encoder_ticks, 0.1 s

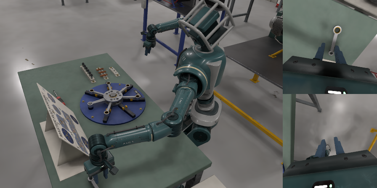R joints 116 61 -118 108 -92 80 55, 469 -331 118, 16 -13 -98, -19 -98 10, 28. L joints 86 94 -88 55 91 -88 -72, 265 746 82, 0 0 -100, 54 84 0, 32. Torso joints 404. Base. Camera -67 1221 955, 27 -75 -60, -93 -37 4
3369,2743,701,3272,1004,2954,2672,28,3024,3121,1044,2673,3089,1043,1230,32,404,0,0,2048

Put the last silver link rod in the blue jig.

3369,2743,701,3272,1004,2954,2672,28,2995,3097,1012,2621,3124,1094,1200,32,404,0,0,2048
